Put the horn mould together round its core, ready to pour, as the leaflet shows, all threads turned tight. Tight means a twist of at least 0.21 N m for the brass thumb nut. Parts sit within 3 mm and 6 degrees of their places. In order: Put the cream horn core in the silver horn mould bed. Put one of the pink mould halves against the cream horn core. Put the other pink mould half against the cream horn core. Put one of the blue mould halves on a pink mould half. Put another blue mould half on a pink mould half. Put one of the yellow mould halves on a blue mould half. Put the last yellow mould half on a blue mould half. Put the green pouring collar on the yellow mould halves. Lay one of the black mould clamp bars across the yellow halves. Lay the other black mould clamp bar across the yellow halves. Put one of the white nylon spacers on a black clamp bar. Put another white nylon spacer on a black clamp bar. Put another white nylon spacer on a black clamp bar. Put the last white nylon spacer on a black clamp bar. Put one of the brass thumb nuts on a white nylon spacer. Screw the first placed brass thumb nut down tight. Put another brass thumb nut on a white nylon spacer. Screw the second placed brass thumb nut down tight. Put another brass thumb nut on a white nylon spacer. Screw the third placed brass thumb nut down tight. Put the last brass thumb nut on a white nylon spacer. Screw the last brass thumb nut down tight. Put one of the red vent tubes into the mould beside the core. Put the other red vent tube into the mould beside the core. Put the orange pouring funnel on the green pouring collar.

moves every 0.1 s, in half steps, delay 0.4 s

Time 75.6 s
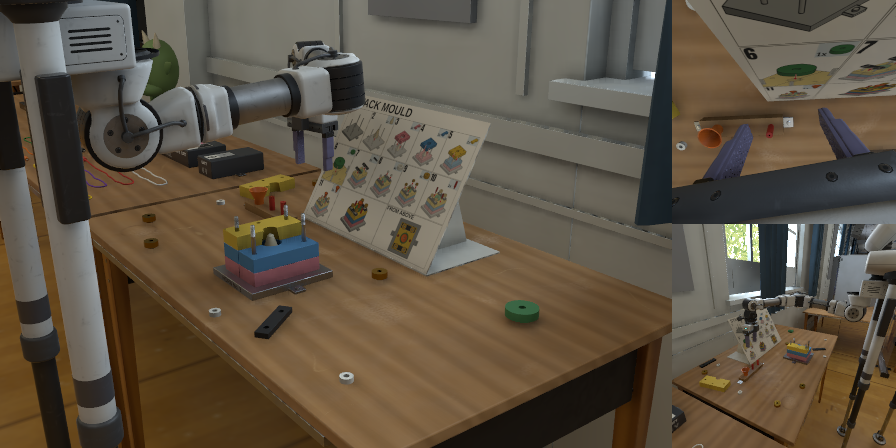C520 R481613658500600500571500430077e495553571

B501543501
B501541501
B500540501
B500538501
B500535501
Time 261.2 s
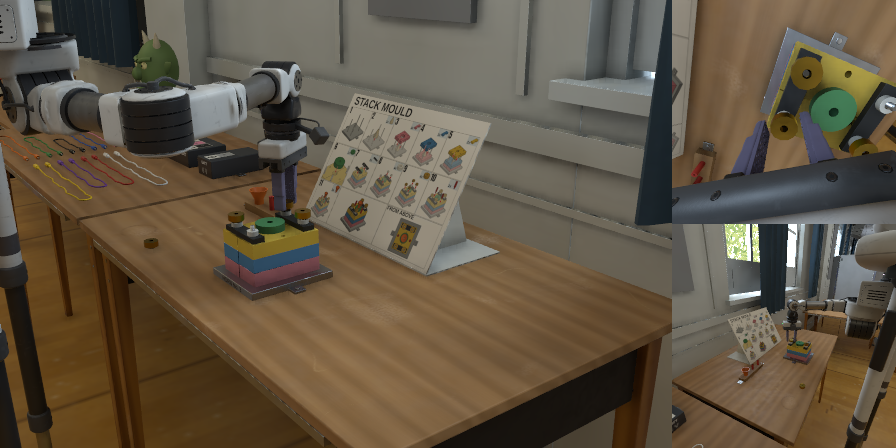C520 R473614592499600499484499401037e438556509

R501500498500484500500
hold
hold
hold
hold
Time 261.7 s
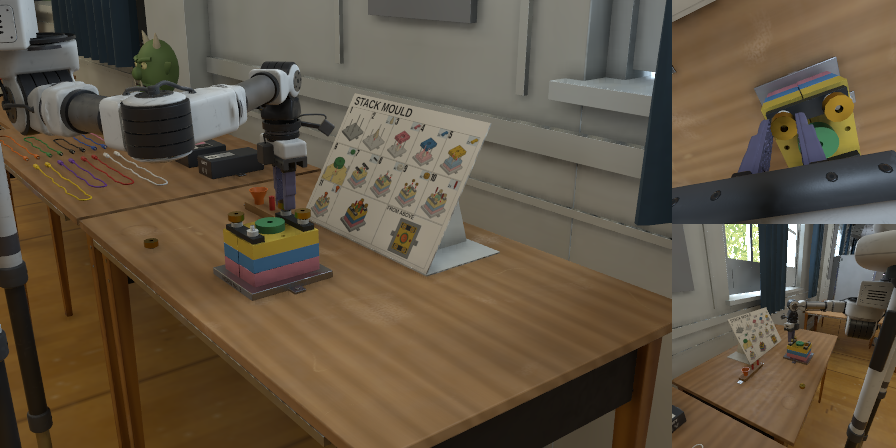C520 R473614592500600499549499413027e438557509

R500500500500546500500
R500500500500594500500
R500500500500614500500
R500500500500614500500
R500500500501614498500
R500500500501614498500e498502499
R500500500501614498500
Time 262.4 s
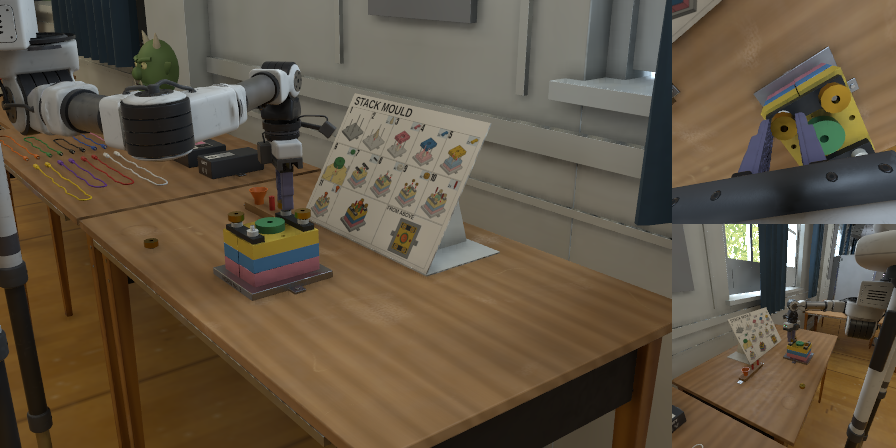C520 R473614592500600499508499400027e438556509

R500500500501614498500
R500500500501614498500
R500500500501614498500
R500500500501614498500
R500500500500614497500e498496499
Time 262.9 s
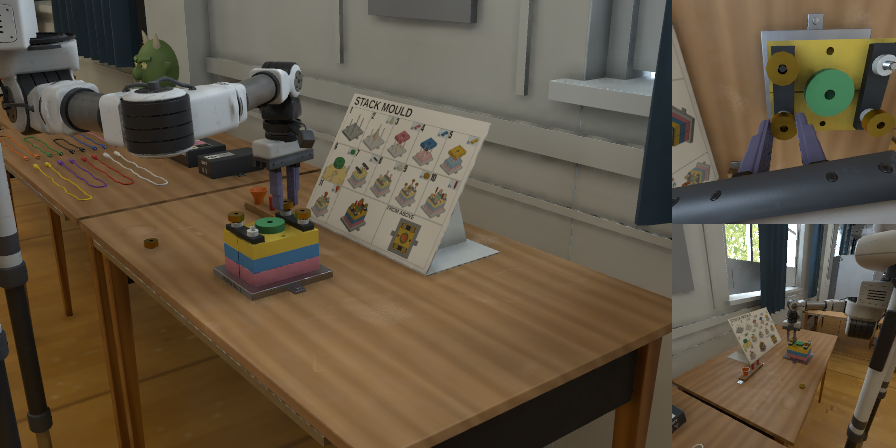C520 R473614592499600499418499442027e438555509

R500500500500614497500
R500500500500614497500
R501500498500614497500
R501500498500614497500e498496499
R501500498500614497500
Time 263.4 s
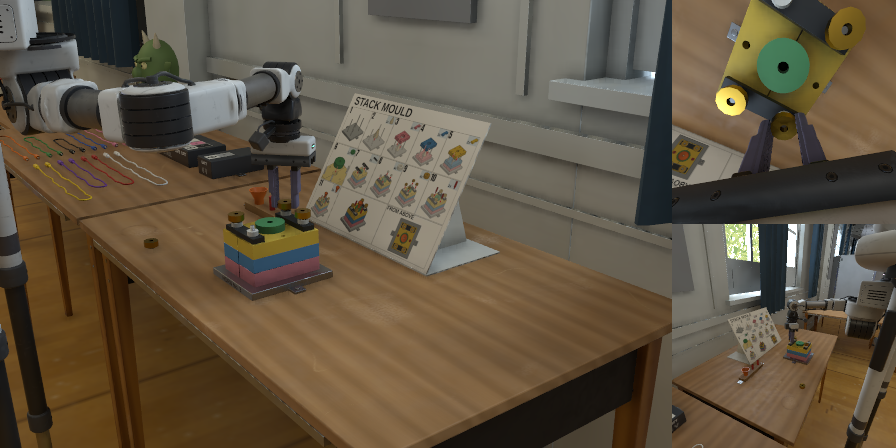C520 R473615592499600500409499541027e438554509

R501500498500614497500
R501500498498616499500
R501500498498616499500e502496501
R501500498498614499500
R501500498498614499500
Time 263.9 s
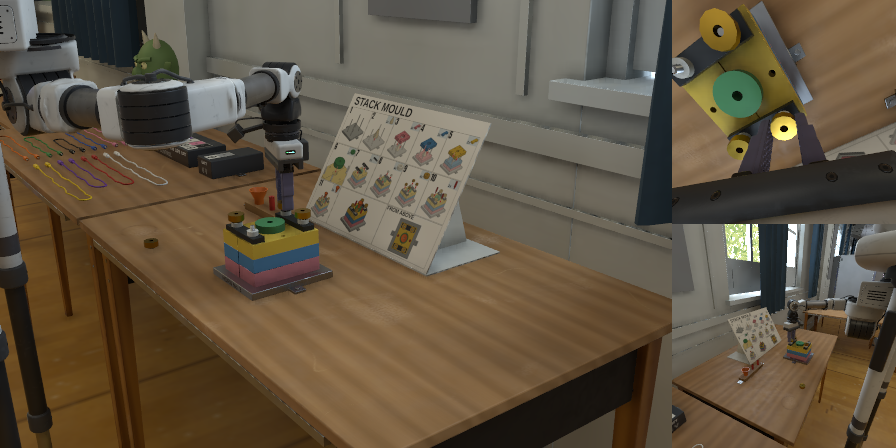C520 R473615592499600500489500599027e437552509

R501500498498614499500
R501500498498612499510
R501500498498598499500
R501500498498576499500
R501500498498544499500
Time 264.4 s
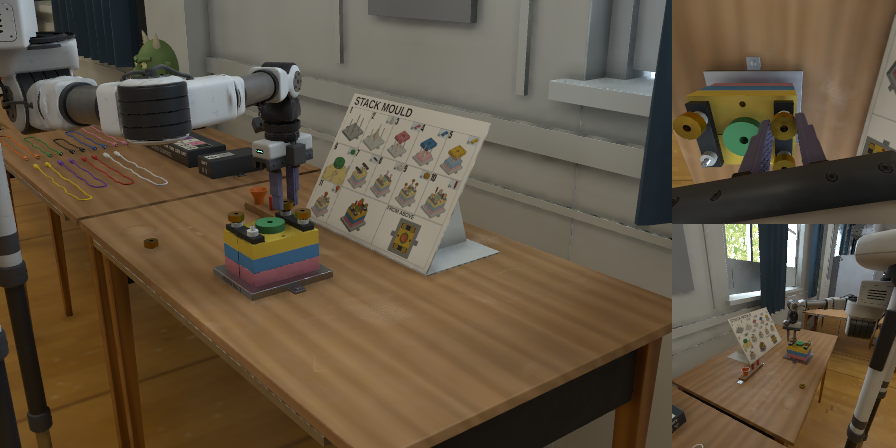C520 R473615592500600500581500559027e437550509

R500500500500516500500
hold
hold
hold
hold
